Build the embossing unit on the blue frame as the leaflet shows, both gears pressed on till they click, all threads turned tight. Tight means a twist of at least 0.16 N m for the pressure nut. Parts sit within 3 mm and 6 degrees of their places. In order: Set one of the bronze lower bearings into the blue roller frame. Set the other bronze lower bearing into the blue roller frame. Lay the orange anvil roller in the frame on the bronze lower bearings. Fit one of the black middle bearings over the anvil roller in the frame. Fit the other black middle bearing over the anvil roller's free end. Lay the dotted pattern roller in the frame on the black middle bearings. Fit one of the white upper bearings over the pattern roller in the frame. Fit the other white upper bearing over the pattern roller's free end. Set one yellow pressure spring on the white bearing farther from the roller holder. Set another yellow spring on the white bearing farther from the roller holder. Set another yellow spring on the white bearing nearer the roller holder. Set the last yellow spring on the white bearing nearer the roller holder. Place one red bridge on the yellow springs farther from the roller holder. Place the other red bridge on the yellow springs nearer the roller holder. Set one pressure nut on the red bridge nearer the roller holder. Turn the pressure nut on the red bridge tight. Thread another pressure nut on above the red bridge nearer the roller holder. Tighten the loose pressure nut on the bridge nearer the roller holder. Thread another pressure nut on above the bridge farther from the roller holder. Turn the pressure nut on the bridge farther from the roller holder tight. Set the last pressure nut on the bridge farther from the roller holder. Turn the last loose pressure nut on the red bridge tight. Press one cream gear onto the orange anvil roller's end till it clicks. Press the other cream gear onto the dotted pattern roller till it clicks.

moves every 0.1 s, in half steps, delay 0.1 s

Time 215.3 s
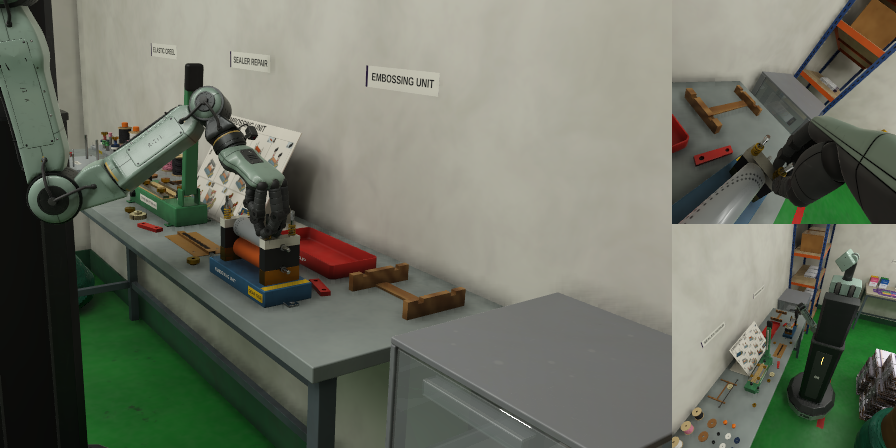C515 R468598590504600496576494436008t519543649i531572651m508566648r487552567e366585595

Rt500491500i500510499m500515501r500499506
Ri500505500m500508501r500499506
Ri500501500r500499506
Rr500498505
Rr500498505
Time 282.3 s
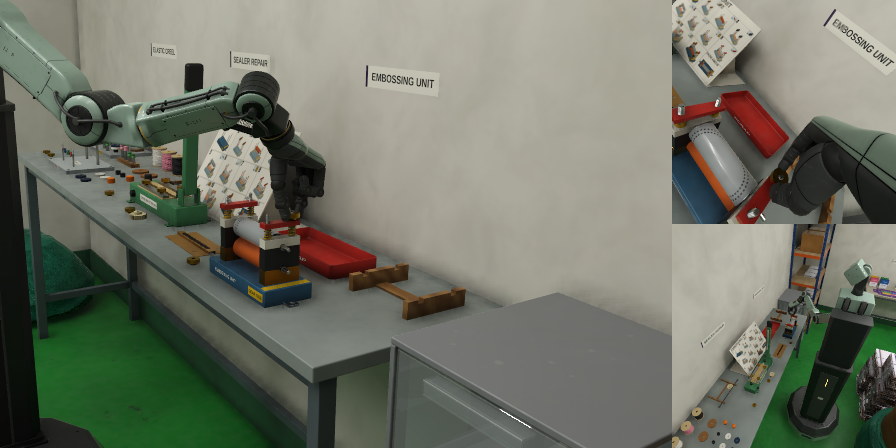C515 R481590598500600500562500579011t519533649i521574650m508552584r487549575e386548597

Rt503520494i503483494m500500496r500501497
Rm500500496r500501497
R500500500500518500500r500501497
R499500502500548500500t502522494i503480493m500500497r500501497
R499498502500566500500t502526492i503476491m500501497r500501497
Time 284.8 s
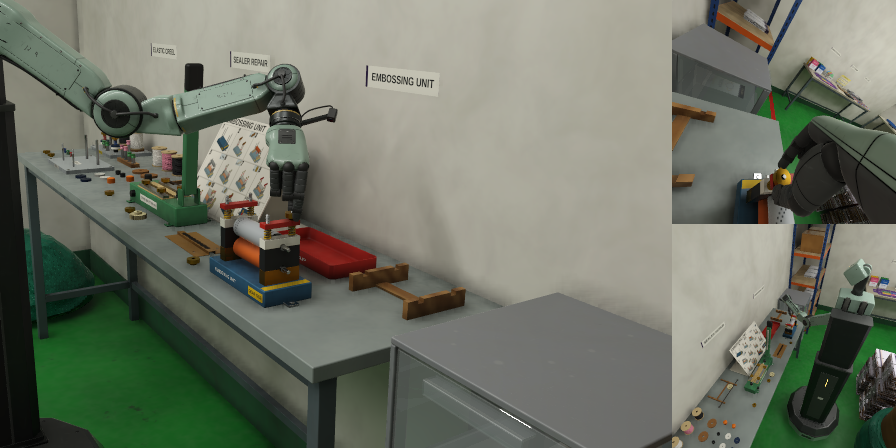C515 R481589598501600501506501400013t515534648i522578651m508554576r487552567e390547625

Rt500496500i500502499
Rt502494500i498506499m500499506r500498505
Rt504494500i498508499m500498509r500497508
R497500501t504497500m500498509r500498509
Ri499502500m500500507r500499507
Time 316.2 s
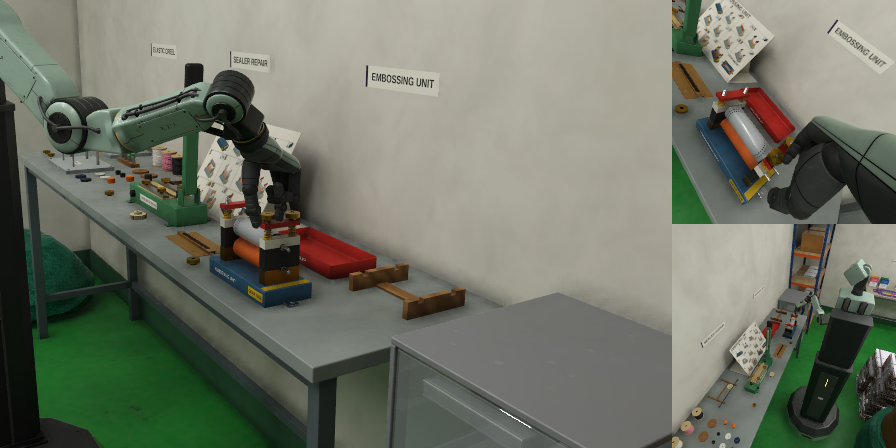C515 R469589581500600500557500582025t519527649i519590651m508553590r487548580e380550589

R453502516
R464502541i500497499
R490502552
R515504550i499503501
R535502533i499506502
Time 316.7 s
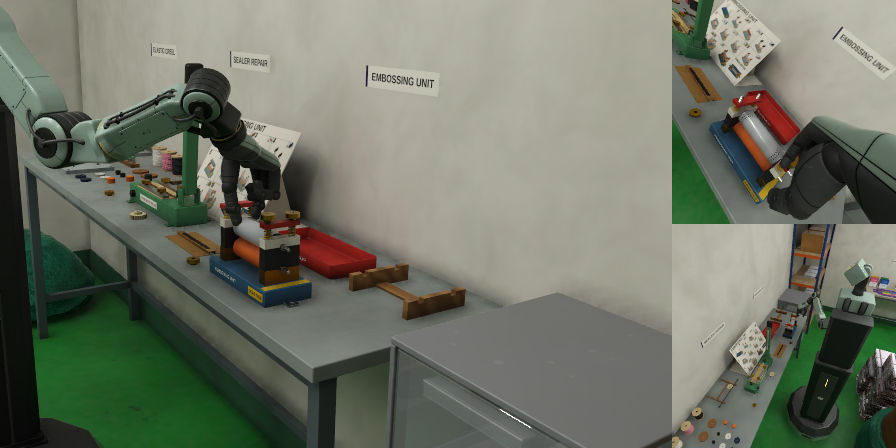C515 R460589584500600500558500582020t519527649i520579649m508553590r487548580e373558592

R545500511i498509502
R546500486i498508501
R533500466i498503500
R511500457
R486498459i500499500
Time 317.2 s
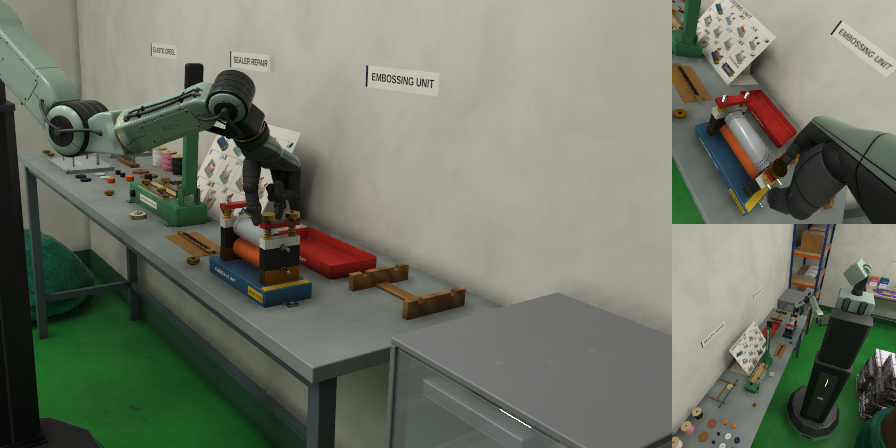C515 R470589585499600500557500582024t519527649i519588651m508553590r487548580e380551591

R467498472i500497499
R456500491i500495499
R456500515i501495499
R465502544i500497500
R489500554
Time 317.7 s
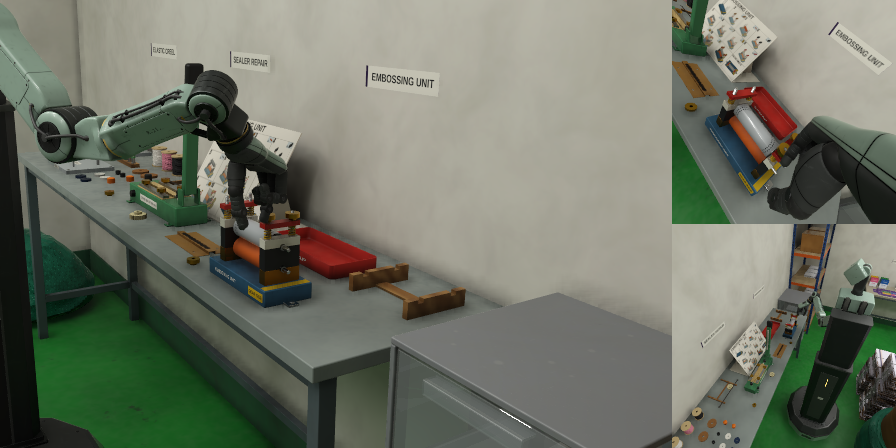C515 R462589579500600500558500581022t519527649i520583649m508553590r487548580e375555589

R518502552
R552504541i499507501
R558502526i498509501
R535500509i498508501
R508500501i499502500
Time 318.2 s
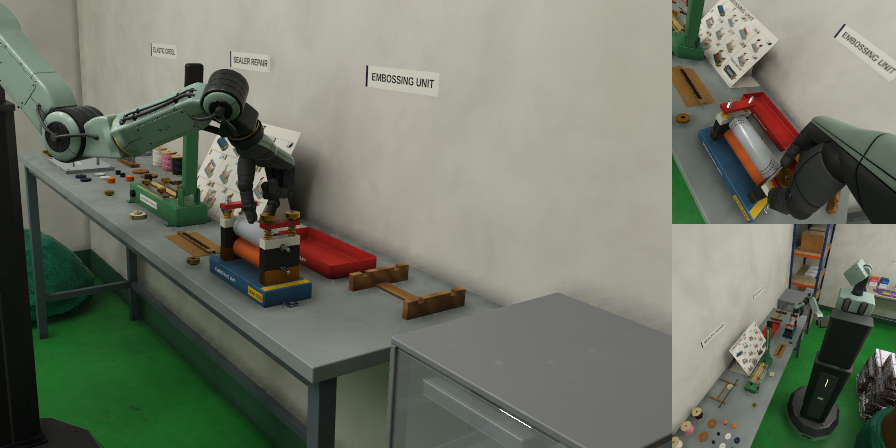C515 R468589590499600500557501582022t519527649i520584650m508553590r487548580e378554594

Ri500499500
hold
hold
Ri500499500
R502502501
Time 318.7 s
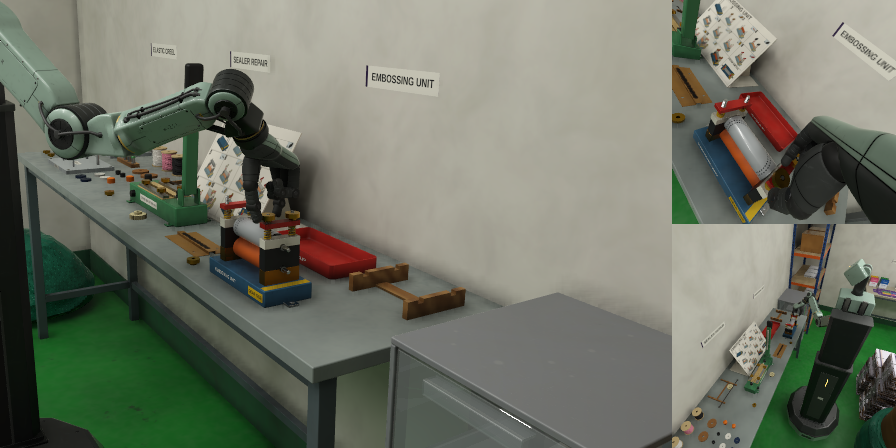C515 R469589590500600500557500582023t519527649i520586650m508553590r487548580e379554594

R502500501
hold
hold
hold
R506500481
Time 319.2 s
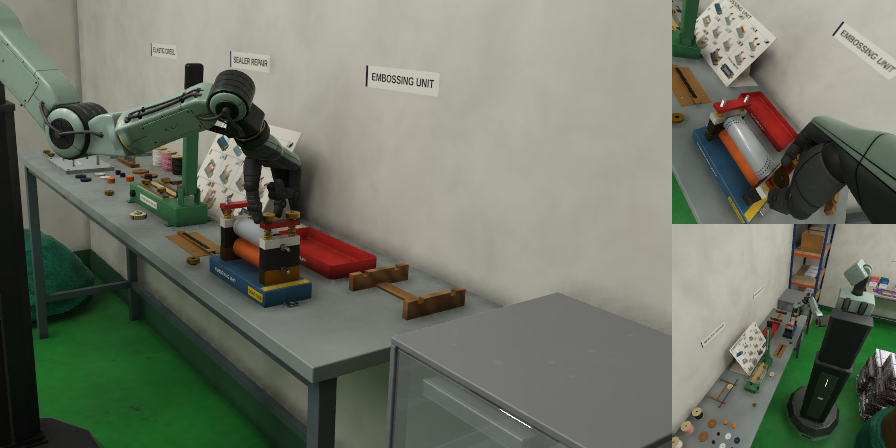C515 R469589591500600500557500582023t519527649i520585650m508553590r487548580e379553594

R508500462
R503498455
R493500457
R478498466
R461500478
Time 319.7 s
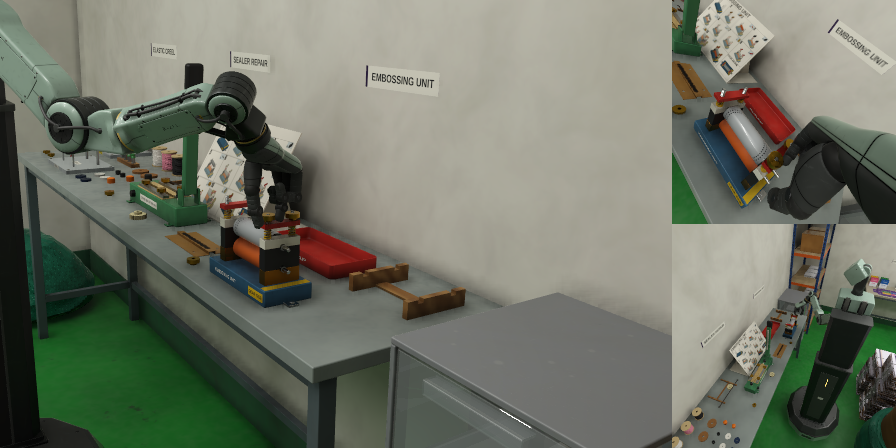C515 R470589582500600500557500582023t519527649i519587650m508553590r487548580e380550589

R453500501i501497499
R455502526i501496499
R477502547i500501500
R502504554i499504501
R524504544
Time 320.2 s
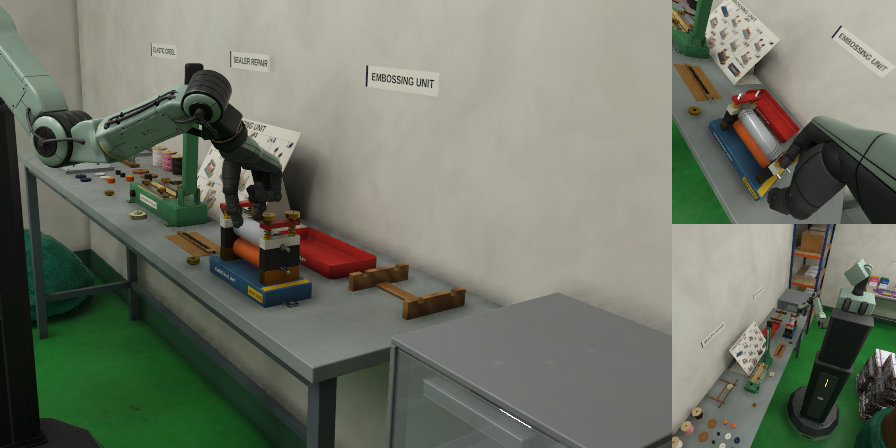C515 R460589583501600500558500581020t519527649i521579649m508553590r487548580e374557591

R541502527i498511502
R548500502i498511502
R542500479i498507501
R523500464i499501500
R502498457i500498499
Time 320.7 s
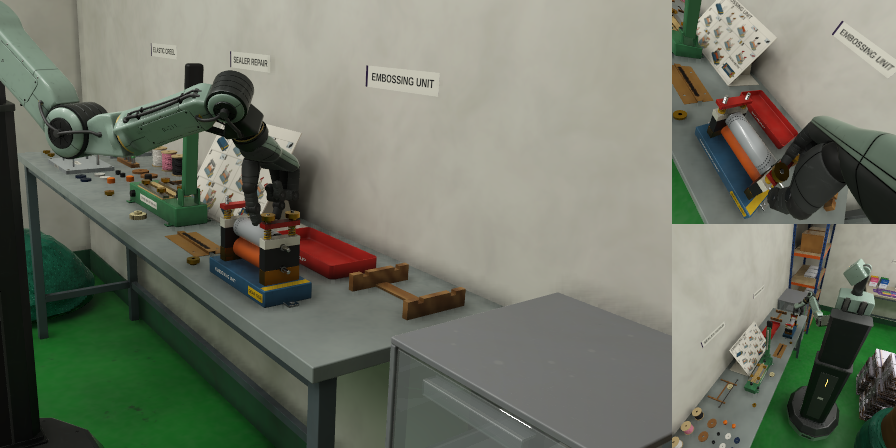C515 R469590587499600500557501582024t519527649i519588651m508553590r487548580e380552592

R481498463i500497499
R468498475i501497500
R458500496i501496500
R454502519
R468504543i500499500
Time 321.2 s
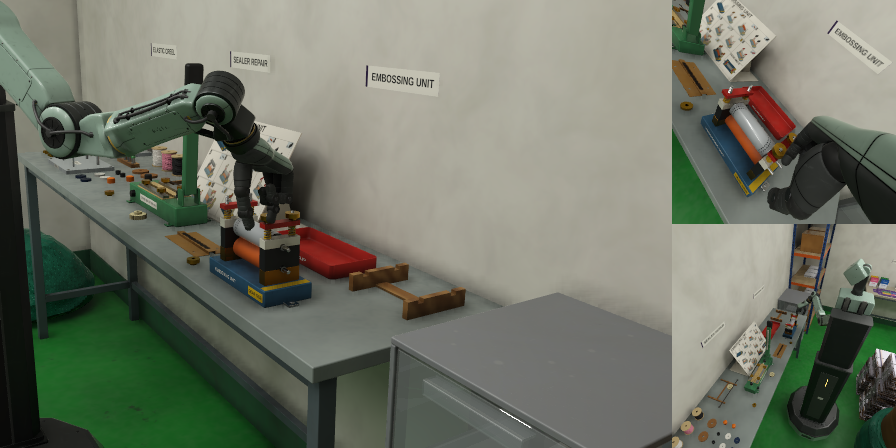C515 R465589578500600500558500581022t519527649i520584650m508553590r487548580e377553589

R492502553
R518504548i499505501
R537504534i499509501
R546502510i498512502
R546500486i497510501
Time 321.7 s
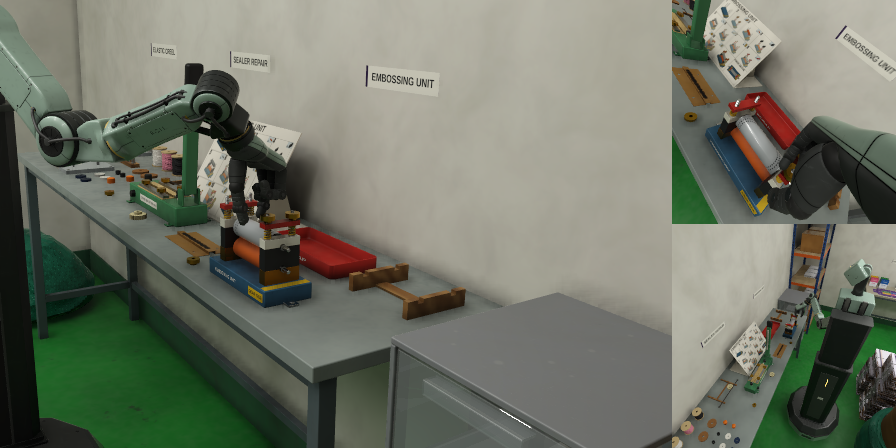C515 R463590589500600500557500582020t519527649i521579649m508553590r487548580e375557594

R530498467
R510498458i500499500
R487498461i501497500
R470498469i501496500
R461502489
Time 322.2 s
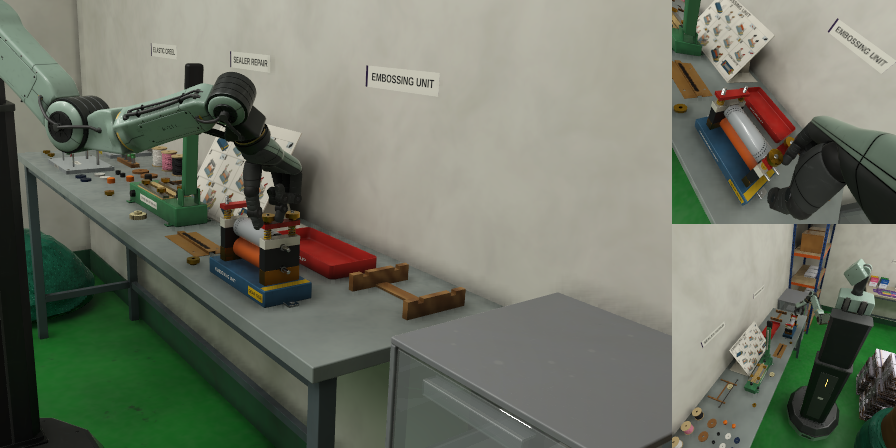C515 R469589581500600500557500582024t519527649i519588650m508553590r487548580e380550589

R454502510i501495499
R462502536i500497499
R482502551i500502500
R509504552i499505501
R532504541i499508501
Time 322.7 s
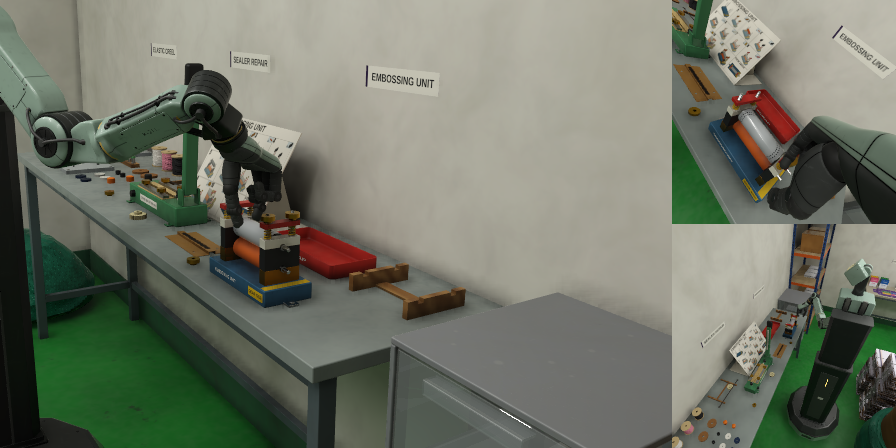C515 R460589584500600500558500582019t519527649i521578648m508553590r487548580e373558592

R547502528i498511502
R548500515i498510501
R528500506i499503501
Ri500499500
Ri500497500
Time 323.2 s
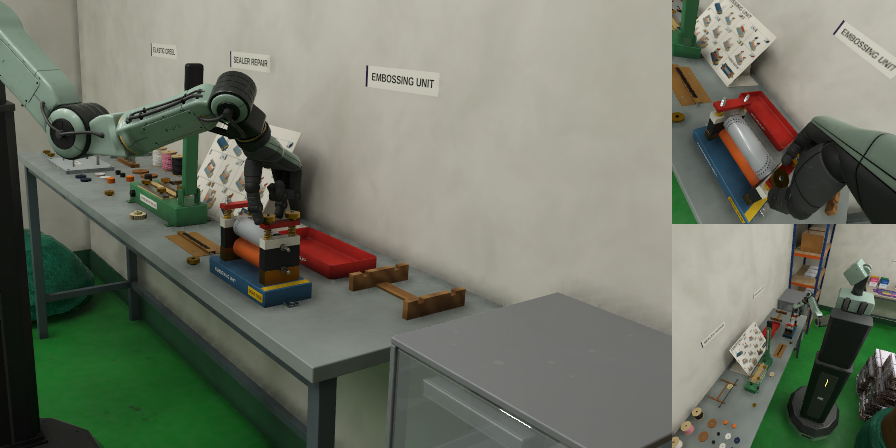C515 R469590590499600500557501582024t519527649i519588650m508553590r487548580e379553594

hold
hold
R502500501
R500500500500486500500
R500500500500460500500
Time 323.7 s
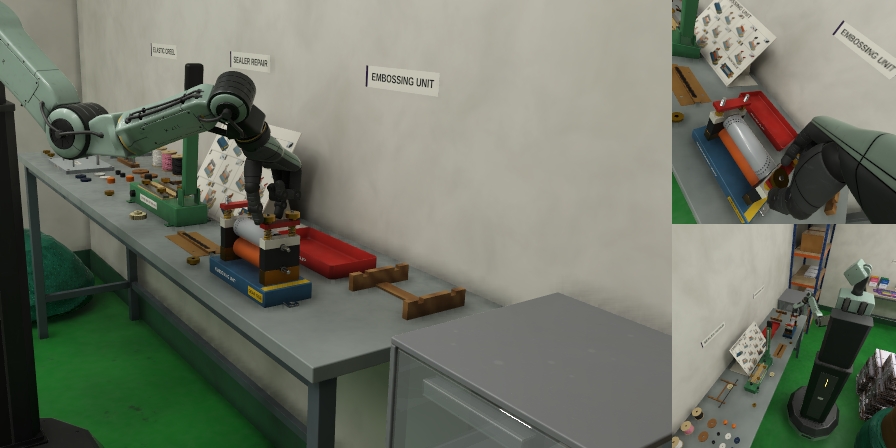C515 R469590591500600500557500582023t519527649i520586650m508553590r487548580e379553594

R500498500500444500500
R501500498500458500500
R502502495
R501500498
R500498500500500500500
